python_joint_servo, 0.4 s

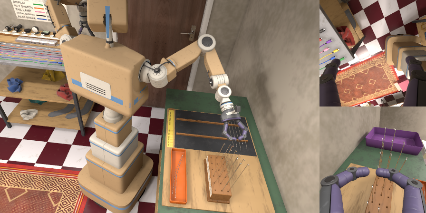R joints 118 23 105 121 -10 -1 -8, -59 -736 287, -69 -60 -40, -65 76 -3, 10, tips 0 -14 130, 0 13 130. L joints -24 133 19 101 -69 35 -146, 348 468 244, 0 0 -100, -1 -100 0, 126, tips 0 75 146, 0 -74 147. Torso joints 541. Base. Camera -798 -649 1030, 68 28 -68, 46 -88 9
right.servo_j([2.055, 0.402, 1.825, 2.112, -0.178, -0.009, -0.140])
right.gripper.move(0.010)
right.move_thumb(0.000, -0.014, 0.130)
right.move_index(0.000, 0.013, 0.130)
left.servo_j([-0.416, 2.323, 0.330, 1.766, -1.200, 0.611, -2.543])
left.gripper.move(0.126)
left.move_thumb(0.000, 0.075, 0.146)
left.move_index(0.000, -0.074, 0.147)
torso.move(0.541)
base.move(0.000, 0.000, 0.000)

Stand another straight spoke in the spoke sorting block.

right.servo_j([2.242, 0.413, 1.862, 1.958, -0.012, 0.216, -0.148])
right.move_index(0.000, 0.014, 0.130)
left.servo_j([-0.416, 2.322, 0.330, 1.766, -1.199, 0.610, -2.543])
